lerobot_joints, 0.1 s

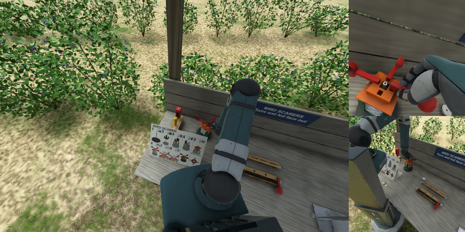R joints 32 60 119 -42 32, 499 -241 184, 31 18 -93, 54 -84 1, 7, tips 16 34 124, 21 56 126, 4 56 125. Torso joints 907. Base. Camera 13 160 1051, 59 -11 -80, -17 -98 0
{"j1.pos": 32.3, "j2.pos": 60.4, "j3.pos": 118.6, "j4.pos": -41.6, "j5.pos": 32.2, "grip.pos": 8, "thumb_x.pos": 15.7, "thumb_y.pos": 33.6, "thumb_z.pos": 124.3, "index_x.pos": 21.2, "index_y.pos": 55.7, "index_z.pos": 125.9, "middle_x.pos": 4.2, "middle_y.pos": 56.1, "middle_z.pos": 125.0, "t1.pos": 907.0, "forward.pos": 0.0, "left.pos": 0.0, "turn_left.pos": 0.0}

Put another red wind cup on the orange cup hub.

{"j1.pos": 32.3, "j2.pos": 60.6, "j3.pos": 118.6, "j4.pos": -42.1, "j5.pos": 31.5, "grip.pos": 0, "thumb_x.pos": 18.1, "thumb_y.pos": 46.6, "thumb_z.pos": 120.3, "index_x.pos": 20.6, "index_y.pos": 45.8, "index_z.pos": 122.5, "middle_x.pos": 4.8, "middle_y.pos": 52.3, "middle_z.pos": 123.4, "t1.pos": 907.0, "forward.pos": 0.0, "left.pos": 0.0, "turn_left.pos": 0.0}
